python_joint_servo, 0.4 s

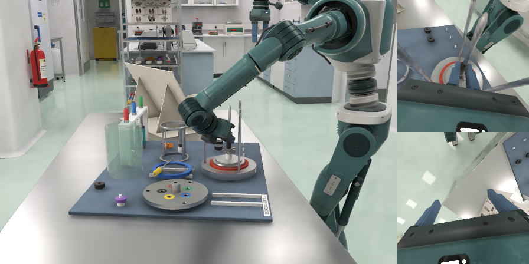R joints 118 30 -97 103 -65 92 -108, 407 -89 378, 0 0 -100, 0 100 0, 110. L joints 67 81 -112 57 -26 95 -144, 276 505 117, -12 -83 -55, -99 15 -1, 14. Torso joints 467. Base. Camera -218 1592 474, 46 -84 -27, -88 -48 0
right.servo_j([2.053, 0.527, -1.692, 1.804, -1.139, 1.599, -1.883])
right.gripper.move(0.110)
left.servo_j([1.168, 1.414, -1.950, 0.989, -0.446, 1.665, -2.512])
left.gripper.move(0.014)
torso.move(0.467)
base.move(0.000, 0.000, 0.000)

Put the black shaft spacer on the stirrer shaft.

left.servo_j([1.168, 1.414, -1.949, 0.989, -0.446, 1.665, -2.511])
left.gripper.move(0.032)
